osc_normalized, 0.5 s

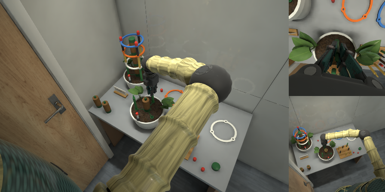R 828 42 208, 0 0 -100, -25 -97 0, 11. Base. Camera 206 -347 1051, 52 38 -77, 49 -87 -10

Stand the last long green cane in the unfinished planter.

[0.002, -0.003, 0.051, 0.000, 0.000, 0.000, 0.43, 0.000, 0.000, 0.000]
